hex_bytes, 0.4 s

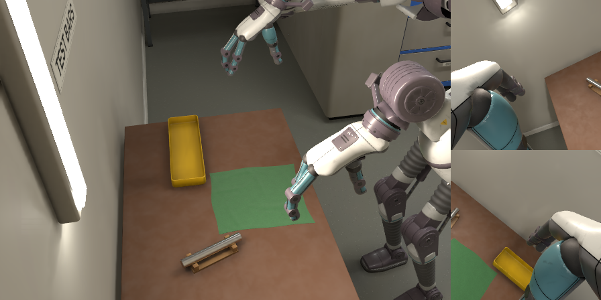R 53 688 1176, 1 100 -1, -95 0 -31, 119, tips 21 -14 152, 30 130 154, 6 130 155. L 164 659 628, 0 100 0, 95 0 31, 119, tips 22 14 152, 30 -130 154, 6 -130 154. Base. Camera 1897, -3 65 76, 100 4 0

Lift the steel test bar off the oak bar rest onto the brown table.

800800800800800800000800800800800800800800800800800800800800800800000800800800800800800800800800800A77801
